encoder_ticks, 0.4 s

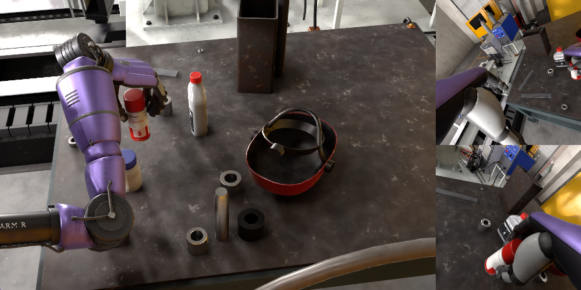R joints 68 34 -50 103 36 -100 57, 865 -296 196, 2 -1 -100, 98 -22 2, 57, tips 27 37 218, 36 120 220, 7 121 220, -22 114 213, -48 117 191. L joints 126 30 -77 106 88 -101 75, 656 121 563, 0 0 -100, -100 0 0, 168, tips 26 19 216, 37 -182 218, 7 -183 219, -22 -184 213, -49 -181 180. Torso joints 404. Camera 4 -1315 1292, 56 45 -69, 61 -79 -2
2824,2440,1484,3222,2460,915,2697,57,27,37,218,36,120,220,7,121,220,-22,114,213,-48,117,191,3483,2391,1172,3252,3048,897,2899,168,26,19,216,37,-182,218,7,-183,219,-22,-184,213,-49,-181,180,404

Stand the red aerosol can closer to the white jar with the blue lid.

2795,2418,1463,3243,2444,917,2719,42,28,60,213,36,106,217,7,112,217,-22,114,213,-48,117,191,3484,2391,1172,3253,3047,897,2901,168,26,18,216,37,-182,218,7,-183,219,-22,-184,213,-49,-181,180,404
